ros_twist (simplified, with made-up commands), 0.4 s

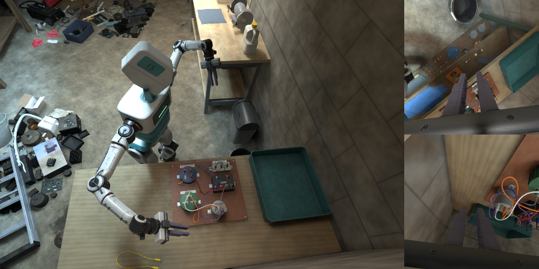R 570 -552 243, 74 29 -60, -52 82 -24, 20. L 354 365 320, 45 -36 -82, 89 18 41, 20. Base. Camera 637 -676 1411, -16 49 -86, 92 39 6

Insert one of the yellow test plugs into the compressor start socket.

right_twist: {linear: {x: -0.059, y: -0.146, z: -0.165}, angular: {x: 0.30, y: 0.02, z: -0.35}}
right_gripper: {position: 0.020}
left_twist: {linear: {x: 0.000, y: 0.000, z: 0.000}, angular: {x: 0.00, y: 0.00, z: 0.00}}
left_gripper: {position: 0.020}
cmd_vel: {linear: {x: 0.000, y: 0.000}, angular: {z: 0.000}}
